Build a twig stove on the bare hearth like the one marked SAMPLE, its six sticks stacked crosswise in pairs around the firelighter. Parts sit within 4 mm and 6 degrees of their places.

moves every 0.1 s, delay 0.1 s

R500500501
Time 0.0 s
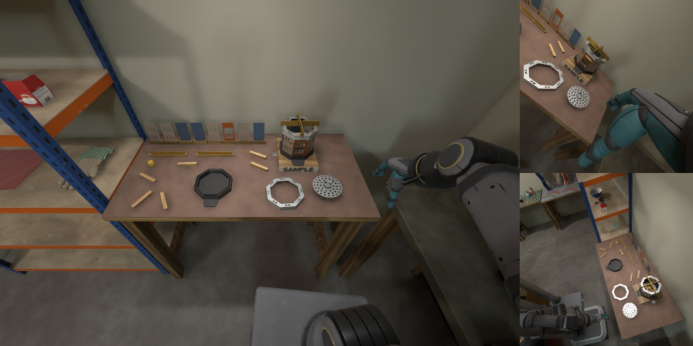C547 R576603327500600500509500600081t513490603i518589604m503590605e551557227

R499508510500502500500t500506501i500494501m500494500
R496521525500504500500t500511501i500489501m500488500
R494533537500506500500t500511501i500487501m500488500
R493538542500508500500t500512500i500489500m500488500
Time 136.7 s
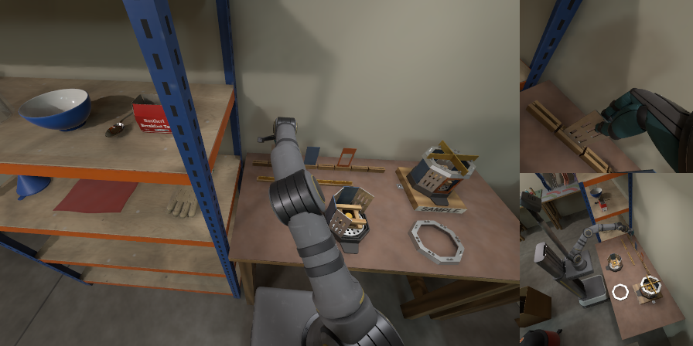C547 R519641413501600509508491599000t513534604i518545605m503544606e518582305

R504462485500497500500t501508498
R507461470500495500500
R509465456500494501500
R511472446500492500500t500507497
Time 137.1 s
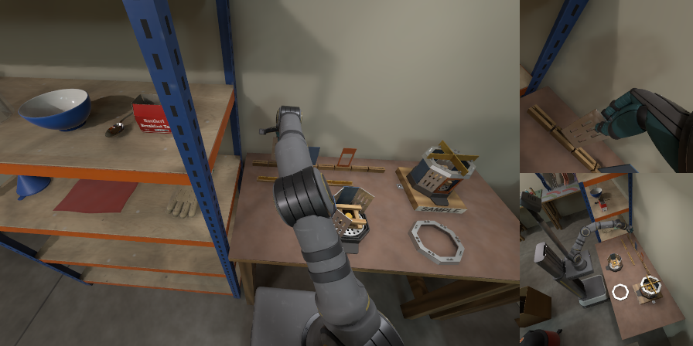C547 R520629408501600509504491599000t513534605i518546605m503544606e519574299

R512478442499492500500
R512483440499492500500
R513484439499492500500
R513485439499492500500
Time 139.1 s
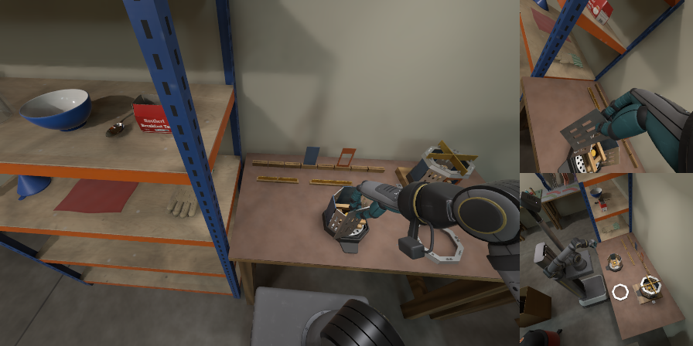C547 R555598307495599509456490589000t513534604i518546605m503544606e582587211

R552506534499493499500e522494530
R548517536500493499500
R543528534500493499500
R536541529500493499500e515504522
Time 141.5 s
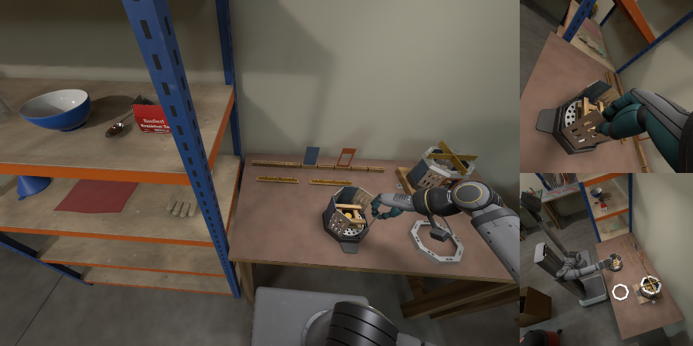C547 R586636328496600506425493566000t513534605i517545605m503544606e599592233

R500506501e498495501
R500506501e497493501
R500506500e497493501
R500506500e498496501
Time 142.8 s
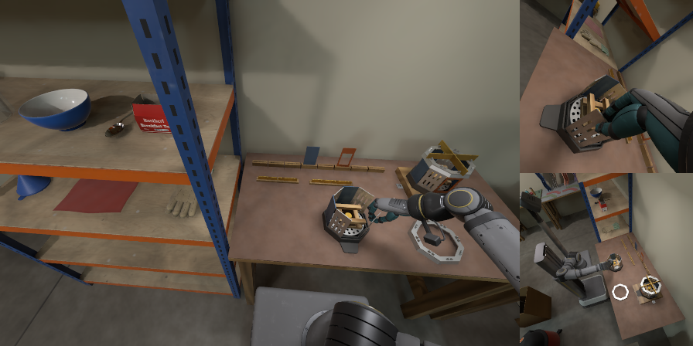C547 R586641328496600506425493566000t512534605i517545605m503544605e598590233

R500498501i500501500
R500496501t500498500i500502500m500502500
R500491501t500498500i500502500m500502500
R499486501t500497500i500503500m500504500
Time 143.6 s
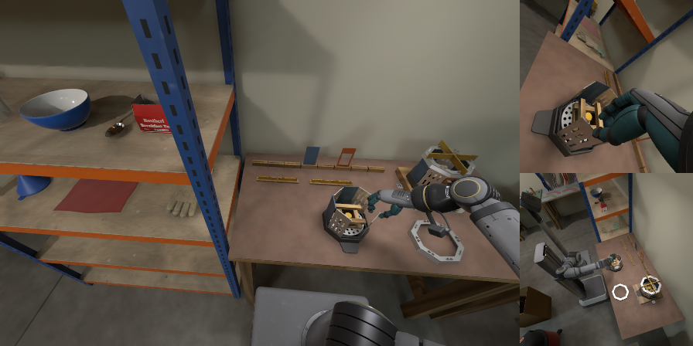C547 R585633331496600506427493568017t512525605i517555606m503554605e597587234

R480492552500517501500
R478497557501518501500
R478500558501519500500
R477500558501519500500
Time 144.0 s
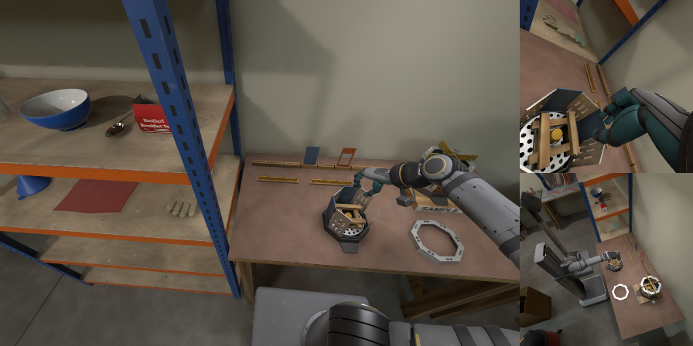C547 R578630349496600506443493582019t513524605i517555606m503556605e596578247

R477500558501519500500
R478500559501519500500
R478500559501520500500
R478500558502520500500
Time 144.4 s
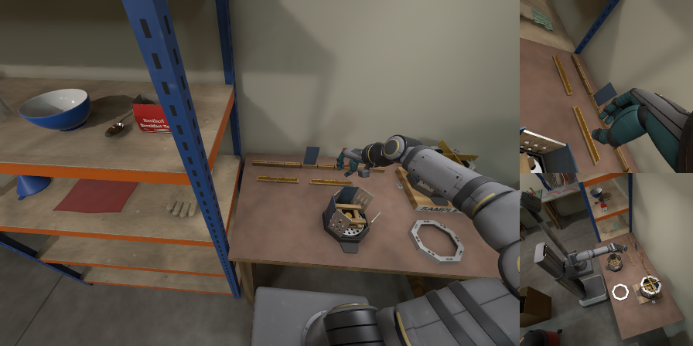C547 R569630373498600507467493594019t513524605i517555606m503556605e585569270

R478499558502519500500
R478499558502519500500
R478500558501519500500e469512550
R478502556501519499500e475522549
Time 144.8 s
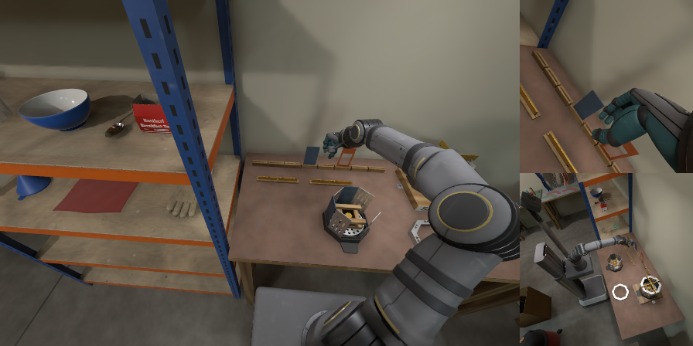C547 R561630392499600508488492599019t513524605i517555606m503556605e576568284

R481510549501516499500e482529544
R486517539501512499500e486530536
R492516523
hold
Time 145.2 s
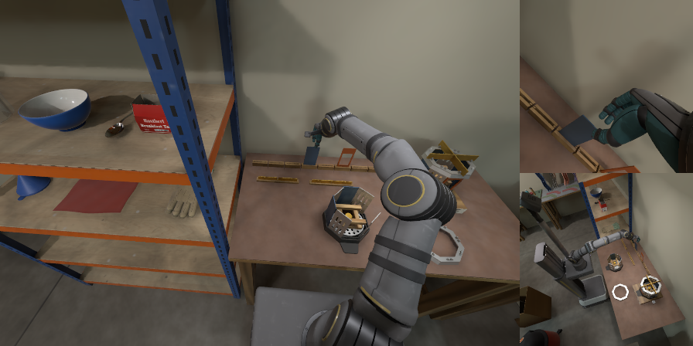C547 R555634409500600508506492600019t513524605i517555606m503556605e568578301

hold
R501501500501500500500
hold
hold
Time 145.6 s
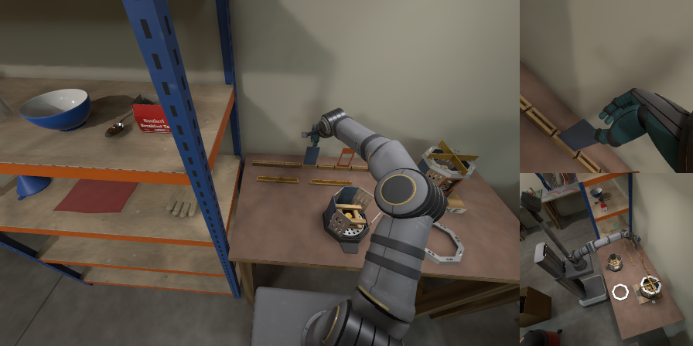C547 R554635410501600509507491599019t513524605i517555606m503556605e567580303

hold
hold
R501508499500501500500t500506500i500494500m500494500e503503501
R501516499e506507502
R501520499t500506500i500493500m500494500e507508502
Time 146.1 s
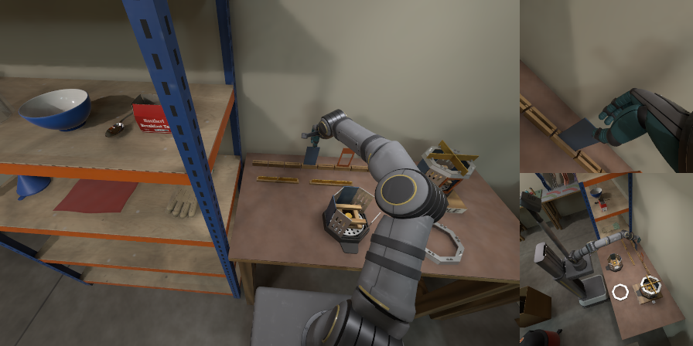C547 R555637410501600509508491599014t513526605i517552606m503553606e568580303

R501516499t500506500i500493500m500494500e505507502
R500509499t500505500i500493500m500494500e503504501
R500503500t500506499i500494499m500494499
Rt500503499m501498499
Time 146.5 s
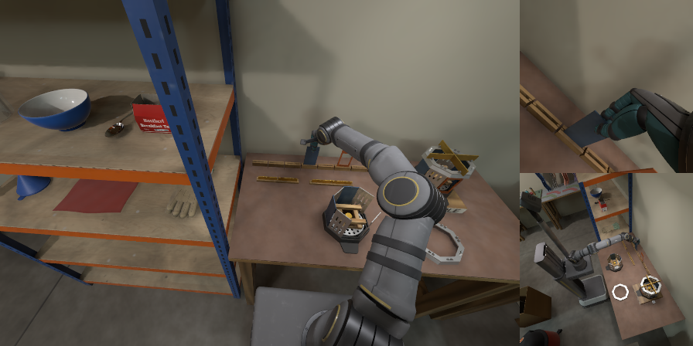C547 R555642410501600509508491599000t513533605i518544606m503545606e570583304

Rt501507498i500494498m501499499
Rt501511496i500492497m501498498
Rt501512496i499492497
Ri499491497m500496499
hold
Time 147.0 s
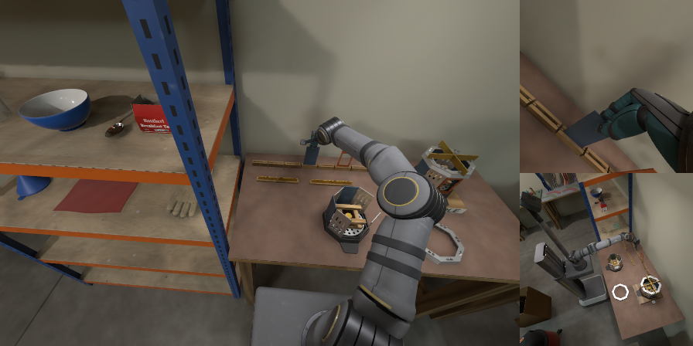C547 R555642410501600509508491599000t513534605i518544606m504545605e570583304

hold
R500491500i499492497m500497499
R502482499500501500500t501510496i499493497e505499497
R509473495500505500500i499494498m500498499
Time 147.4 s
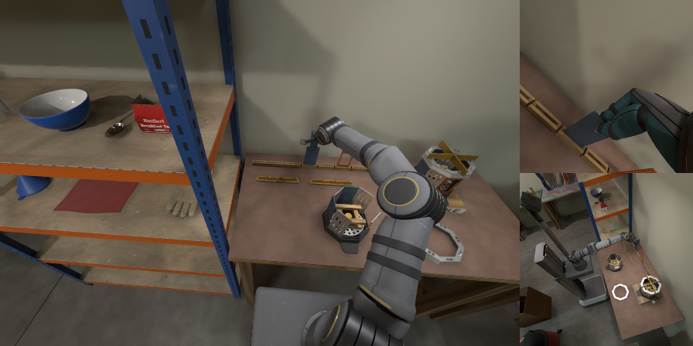C547 R555642410501600509508491599000t513533605i519543606m504544605e570583304

R518471490500510500500t501510497m500499499
R529476483500515500500t502510497i499496499e506482482
R539485477500519500500t502509497e510483479
R544492474500521500500
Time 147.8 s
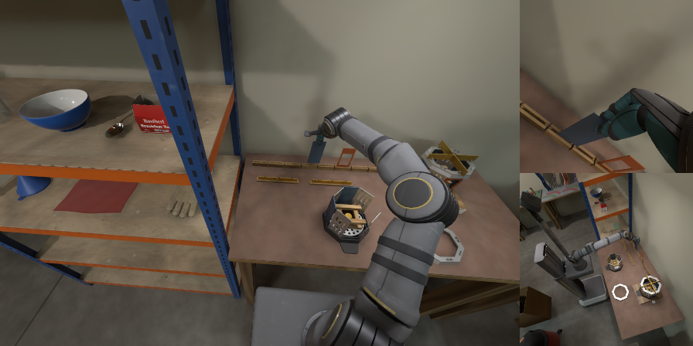C547 R560632407502600509519491598000t513533605i518542605m504545605e572579300

R546495473500522500500
R545497474499522500500
R545497474499522500500
R545497473499522500500
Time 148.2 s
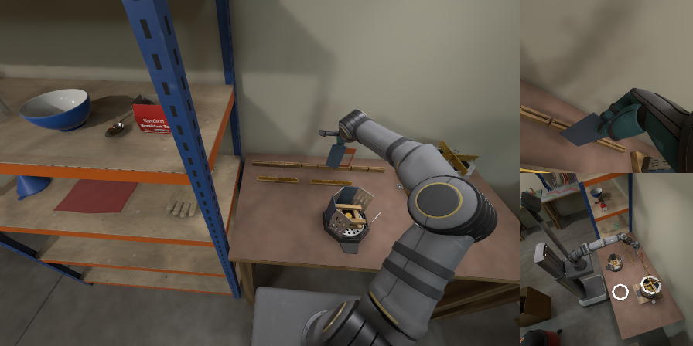C547 R577630397504600508545491589000t513533605i518542606m504545605e574572292

R545497473500522500500i499496499e506492484
R545497472500522500500e507494485
R544496471500522500500
R542496469499521500500
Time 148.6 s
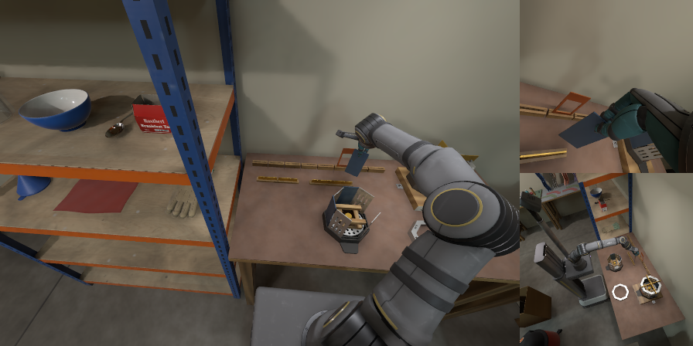C547 R596629385506600507571491570000t513533605i518543606m504545605e576568284

R539496466499522500500
R535497462499522500500
R528497457500522500500
R514497454500522500500e492486478
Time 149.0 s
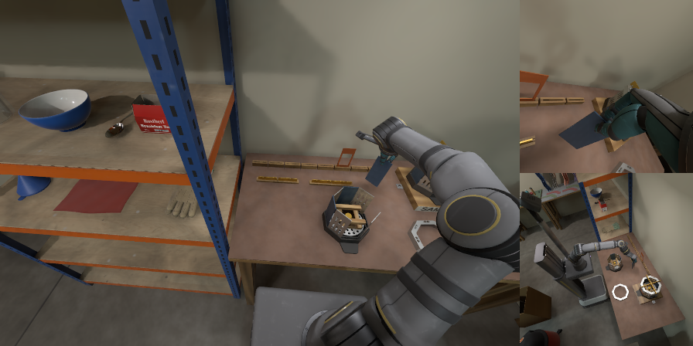C547 R610628372507600504587492548000t513533604i518543606m504545605e575564278

R499497452499522500500
R484497454499522500500
R472498458499522500500
R466502461499522500500
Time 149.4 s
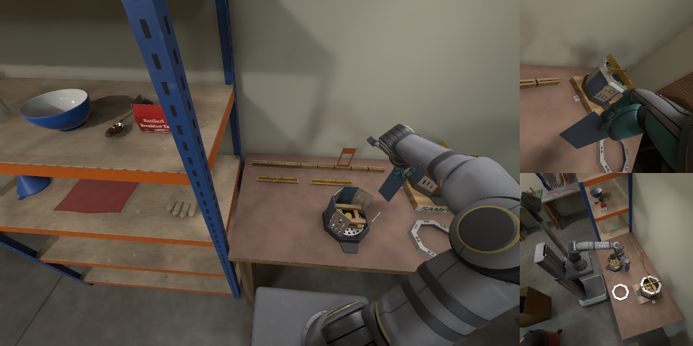C547 R610627357508600503596491525000t513533604i518543606m504545605e570559272

R465506464499521500500
R470513470499517501500
R477518477499513501500
R486519487
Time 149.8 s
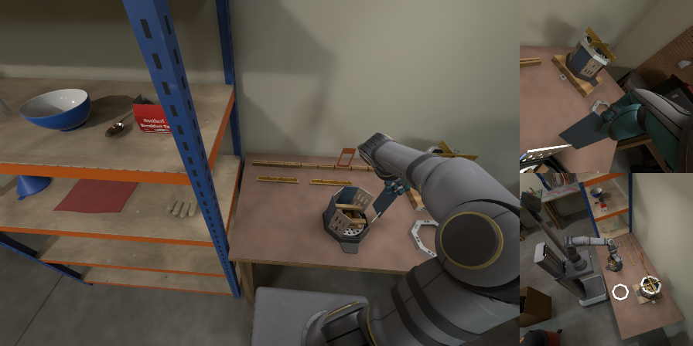C547 R598629343509600501600491499000t513533604i518543606m504545605e561554268

R493514495499503500500
R498508499
hold
hold
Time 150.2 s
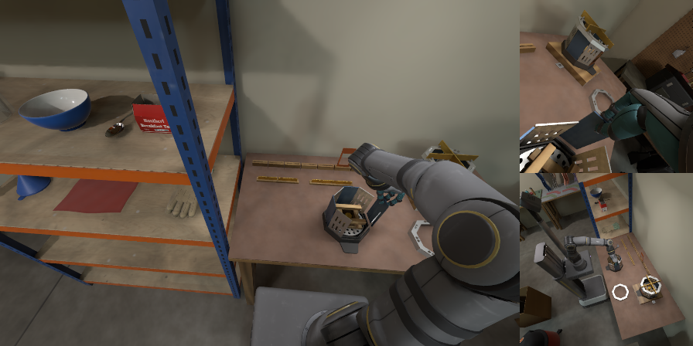C547 R594635339509600499599491492000t513533604i518543606m504545605e561555269

hold
hold
R499500501
R498500501500501500500
R497501500500502499500
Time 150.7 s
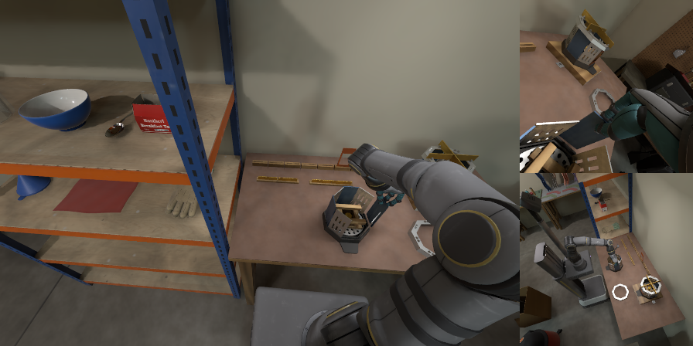C547 R594635339509600499599491492000t513533604i518543606m504545605e561555269

R496501500500503499500
R496501500499503499500
R496500501
R497500501500502499500
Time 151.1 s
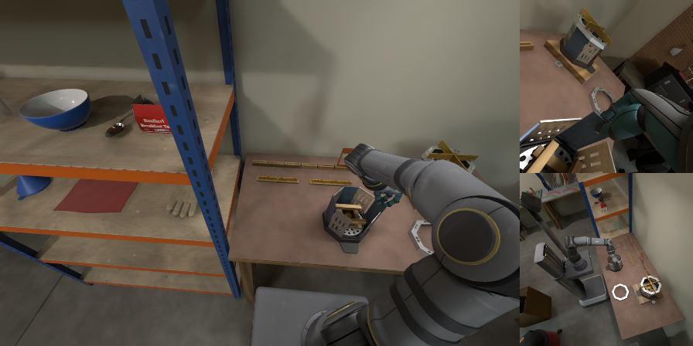C547 R593635339510600499599490489000t513533604i518543606m504545605e562555270

R498500500
R499503500
R499505500
R500506501
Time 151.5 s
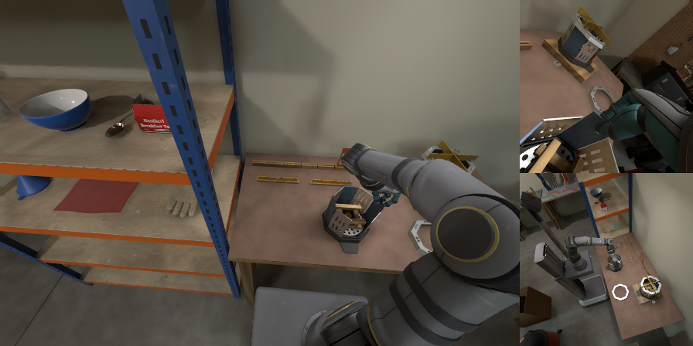C547 R592636339511599499599489487000t513533604i518543606m504545605e562555271

R500506501
R500506500
R500506500
R501506500
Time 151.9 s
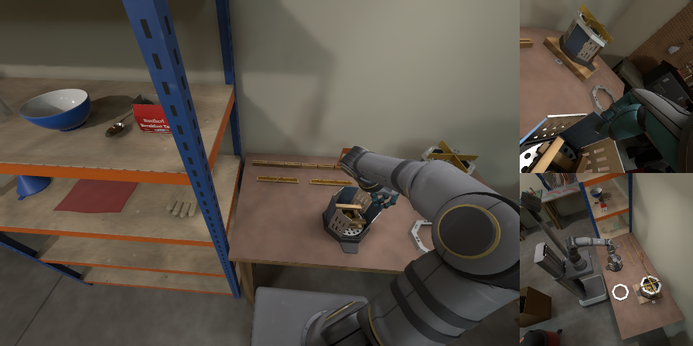C547 R592638339510599499599489487000t513533604i518543606m504545605e564556272

R501506501
R500506500e500501504
R500506500
hold
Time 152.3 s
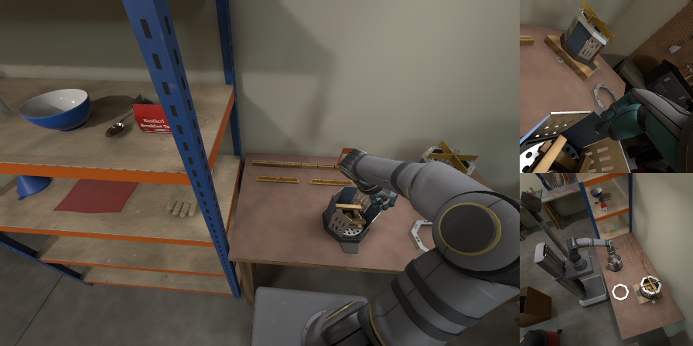C547 R592641339511599499599489487000t513533604i518543606m504545605e564557273

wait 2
Rt501504499i500497499m500499500
R501499500t500499500i500499500m500499500
Ri500501500m500501500
R500497500t500499500i500502500m500502500
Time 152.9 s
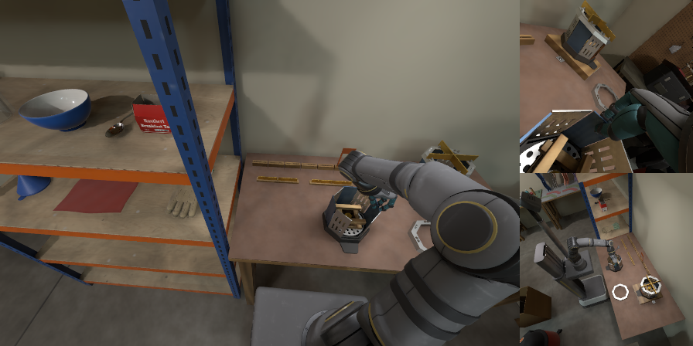C547 R592641339511599499599489487000t513532605i518544606m504545606e564557273

R500492500t500499500i500503500m500503500
R500486501t500498500i500507501m500504500
R500480504500498500500t500492499i500515499m500508500
R500477509500494500500t500491499m500508500
